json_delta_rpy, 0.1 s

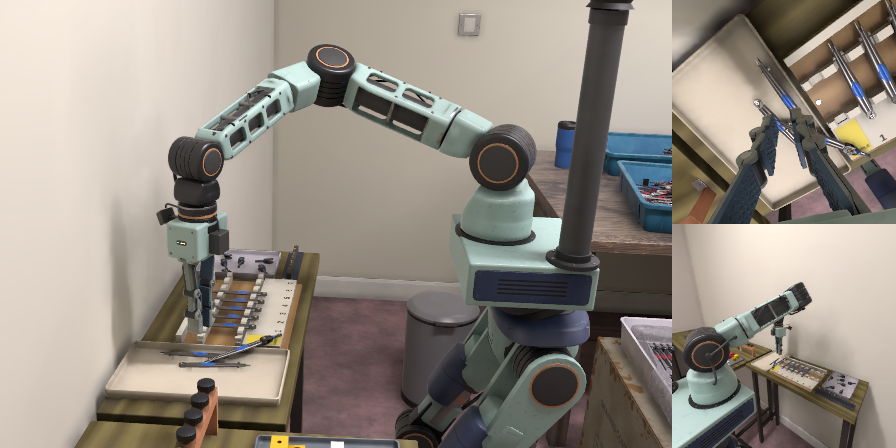R 554 189 883, 0 1 -100, -36 -93 -1, 18. Base. Camera 300 1355 1471, 2 -94 -33, -100 -3 4

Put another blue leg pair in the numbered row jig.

{"arm": {"position": {"x": 1.0, "y": 7.9, "z": -7.6}, "rotation": {"roll": 0.0, "pitch": 0.0, "yaw": 7.4}}}
